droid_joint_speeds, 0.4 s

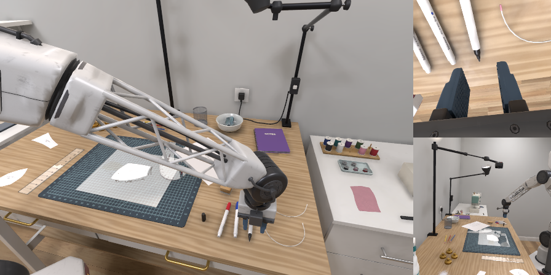R joints 14 -17 57 88 0 51 -59, 677 -167 76, 0 0 -100, 71 -71 0, 36. Camera 384 -425 624, 41 73 -55, 86 -51 -3

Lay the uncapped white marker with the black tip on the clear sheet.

[-0.13, 0.13, 0.04, -0.07, 0.00, -0.10, 0.19, 0.61]
